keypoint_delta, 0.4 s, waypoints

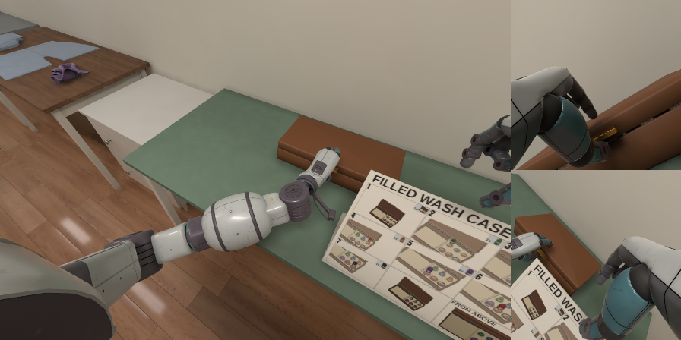R 398 297 238, 1 100 5, 19 -5 98, 43, tips 22 14 153, 22 101 154, 9 54 93. L 263 556 511, 42 64 64, -35 77 -54, 27, tips 21 -25 153, 22 -90 154, 9 -55 92. Base. Head 22 49. Camera 652, 0 76 65, 100 0 0

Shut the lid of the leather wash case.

R500500500501499505499500496t500500500i500500500m500500500 L500505500502496502499503498t500499500i500500500m500501499 B500500500
